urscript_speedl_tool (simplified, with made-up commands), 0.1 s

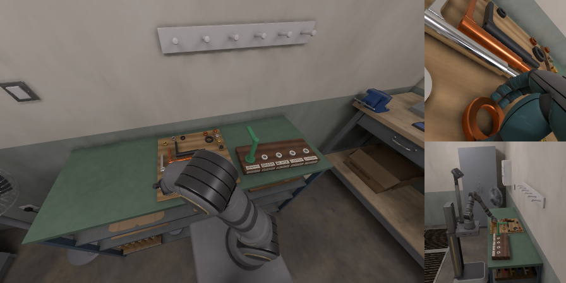R -145 664 338, 0 100 0, 19 0 98, 56, tips 13 5 105, 18 75 106, 3 73 105. Base. Camera 688, 0 73 68, 100 0 0

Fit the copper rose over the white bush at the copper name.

speedl(in_tool([0.000, 0.000, 0.000, 0.00, 0.00, 0.00]), a=5)
rq_move(105)
set_thumb([0.000, 0.023, 0.000])
set_index([0.000, -0.016, 0.000])
set_middle([0.000, -0.028, 0.000])
set_base([0.000, 0.000, 0.00])
